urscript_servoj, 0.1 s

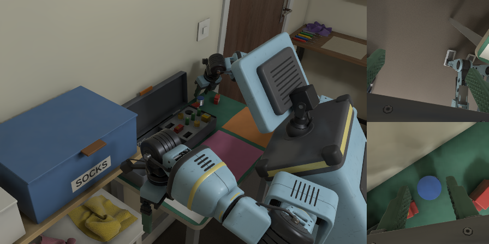R joints 133 55 -87 91 -108 88 -115, 644 -391 64, 36 -20 -91, -50 -87 -1, 49. L joints 40 126 14 102 129 -97 17, 404 450 232, 0 0 -100, 0 -100 0, 110. Torso joints 243. Base. Camera 112 1002 966, 33 -74 -59, -90 -44 6
servoj([2.3299, 0.9522, -1.5179, 1.5815, -1.8825, 1.5366, -2.0051]) # right
rq_move(141) # right
servoj([0.7038, 2.1945, 0.2387, 1.7716, 2.2480, -1.6999, 0.3048]) # left
rq_move(0) # left
set_torso([0.243])
set_base([0.000, 0.000, 0.0000])

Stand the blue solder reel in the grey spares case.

servoj([2.3117, 0.9558, -1.5340, 1.5871, -1.8948, 1.5077, -1.9919]) # right
servoj([0.7031, 2.1910, 0.2465, 1.7691, 2.2459, -1.7069, 0.3072]) # left
set_torso([0.242])
set_base([0.000, 0.000, -0.0001])
